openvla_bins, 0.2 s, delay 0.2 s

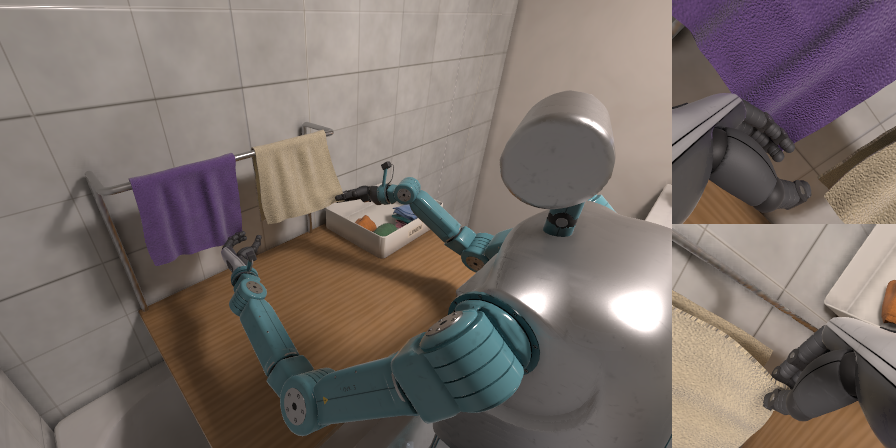R 10 -87 1080, -98 18 -7, -8 -7 99, 0, tips 15 36 125, 23 49 125, 5 48 126. L -243 38 940, 31 -56 77, 95 11 -30, 34, tips 15 -22 124, 21 -71 125, 4 -71 125. Base. Camera 762, -1 -86 -51

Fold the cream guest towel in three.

132 126 122 119 129 125 0 128 128 128 128 128 128 128 128 128 128 128 128 128 128 128 92 128 128 128 128 128 128 128 128 128 128 128 128
